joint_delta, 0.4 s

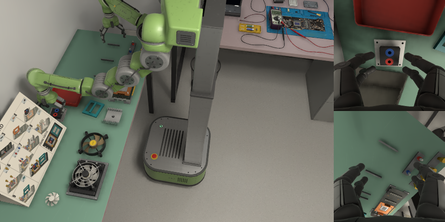R joints 15 -25 82 54 124 143 -102, 459 -297 116, 0 0 -100, -86 -52 0, 110, tips 18 -63 146, 18 63 147, -18 63 147, -18 -63 147. L joints 5 45 -8 66 134 128 136, 633 242 53, 0 0 -100, -99 -11 0, 63, tips 18 40 141, 18 -40 141, -18 -40 141, -18 40 141. Torso joints 724. Base. Camera -107 1013 1295, 10 -57 -82, -98 -18 0

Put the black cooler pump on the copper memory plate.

R500500500500500500500501t500500500i500500500m500500500r500499500 L501497493490524465519501t500500500i500500500m500500500r500500500 B500500500
